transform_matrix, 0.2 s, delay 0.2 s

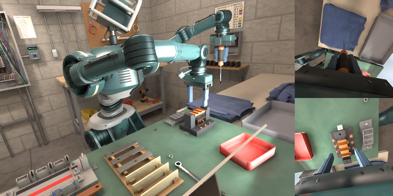R 407 79 130, -1 -1 -100, -95 31 0, 65. L 431 371 267, 0 0 -100, 97 -24 0, 33. Base. Camera 643 -582 401, -58 75 -33, 81 58 -10
right matrix: -0.315 -0.949 -0.005 0.407 -0.949 0.315 -0.005 0.079 0.007 0.003 -1.000 0.130; gripper: 0.065
left matrix: 0.245 0.970 -0.003 0.431 0.970 -0.245 -0.001 0.371 -0.002 -0.003 -1.000 0.267; gripper: 0.033
base: 0.000 0.000 0.000

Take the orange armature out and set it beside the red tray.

right matrix: -0.307 -0.952 -0.004 0.406 -0.952 0.307 -0.005 0.080 0.006 0.002 -1.000 0.094
left gripper: 0.000
